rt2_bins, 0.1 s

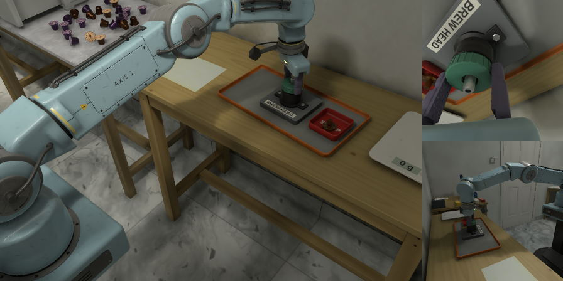R 778 -87 80, 1 -1 -100, 57 82 0, 53. Base. Camera -9 -534 698, 53 50 -68, 65 -76 -6

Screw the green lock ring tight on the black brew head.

0 131 125 128 130 127 87 103 128 128 128
